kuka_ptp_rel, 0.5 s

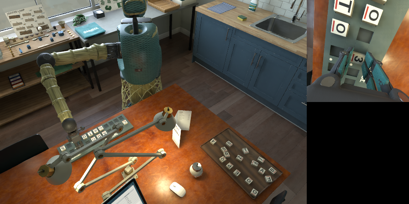R joints 117 50 39 93 -73 -61 86, 781 -424 42, 0 -1 -100, 83 56 0, 35. Torso joints 572. Base. Camera 1645 110 1301, -71 0 -71, 3 100 -3

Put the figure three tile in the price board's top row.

PTP_REL {A1 -0.09, A2 -0.06, A3 0.01, A4 -0.06, A5 -0.04, A6 0.17, A7 0.05}
GRIP(46.2)
